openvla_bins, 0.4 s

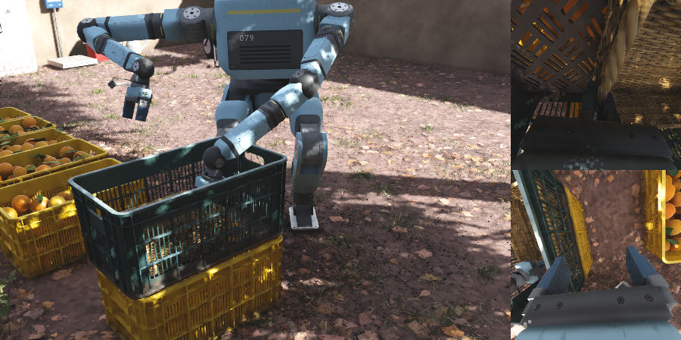R -435 -193 1885, -20 98 5, -64 -17 75, 90. L -162 117 1774, -18 90 41, -76 14 -63, 8. Camera 1149, -3 -93 -37

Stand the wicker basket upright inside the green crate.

128 128 128 128 128 128 244 128 133 130 128 128 128 0
